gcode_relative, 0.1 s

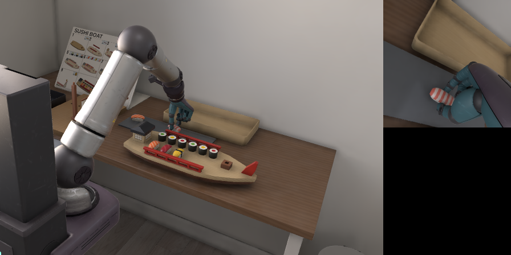R 631 9 47, -20 3 -98, 97 -15 -20, 9, tips 15 30 124, 15 64 126, 6 44 70, -10 40 62, -21 39 56. Base. Camera -534 -589 721, 81 37 -46, 46 -88 10

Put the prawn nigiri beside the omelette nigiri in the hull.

G91 G1 X-7.2 Y-5.4 Z8.8 A-0.2 B-0.2 C-3.7 S0.0
